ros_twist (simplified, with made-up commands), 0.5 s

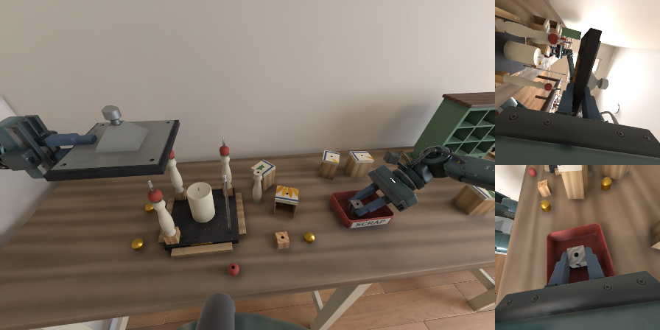R 429 -352 25, -1 74 -67, 100 2 1, 28. L 463 246 249, -1 -100 -1, 0 -1 100, 16. Base. Head -7 39. Camera 115 -10 457, 77 -9 -63, -12 -99 0

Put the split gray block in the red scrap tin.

right_twist: {linear: {x: 0.001, y: 0.000, z: -0.008}, angular: {x: 0.01, y: 0.00, z: 0.00}}
right_gripper: {position: 0.042}
left_twist: {linear: {x: 0.000, y: 0.000, z: 0.000}, angular: {x: 0.00, y: 0.00, z: 0.00}}
left_gripper: {position: 0.012}
cmd_vel: {linear: {x: 0.000, y: 0.000}, angular: {z: 0.000}}
head: {pan: 0.00, tilt: 0.00}
